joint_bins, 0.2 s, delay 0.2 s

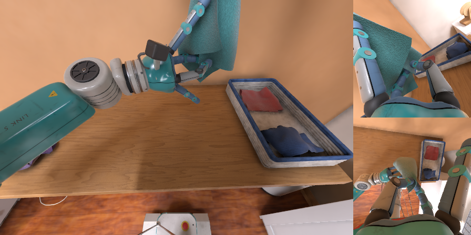R joints 115 35 -80 95 101 -96 -149, 433 -56 454, 28 -19 -94, -62 -78 -3, 0, tips 0 -5 121, 98 0 106, 0 9 122, -97 0 107. L joints 16 14 -38 99 -85 29 -160, 413 -62 236, 30 -95 5, -95 -30 1, 0, tips 0 3 120, 98 0 107, 0 -8 121, -99 0 106. Torso joints 631. Base. Head 0 48. Camera 155 0 353, 67 0 -74, 0 -100 0

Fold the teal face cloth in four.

123 129 131 122 136 129 137 0 128 128 128 128 128 128 128 128 128 128 128 128 130 131 125 130 124 129 136 0 128 128 128 128 128 128 128 128 128 128 128 128 128 128 128 128 128 128
